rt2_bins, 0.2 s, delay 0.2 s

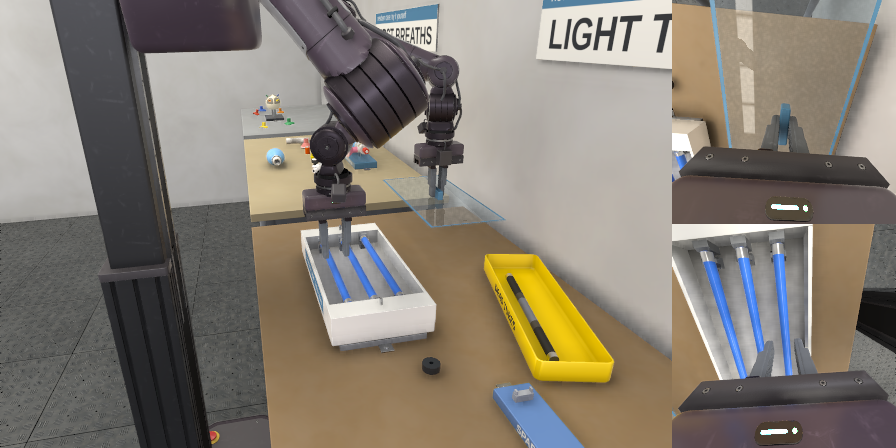R 247 -41 98, 0 1 -100, -100 0 0, 29. L 556 211 109, 0 0 -100, 100 -1 0, 12. Base. Camera 98 -844 483, 17 91 -38, 98 -20 -3

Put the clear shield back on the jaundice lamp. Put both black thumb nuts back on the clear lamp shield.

0 140 95 130 128 128 136 154 101 103 128 128 128 128 255 128 128 128
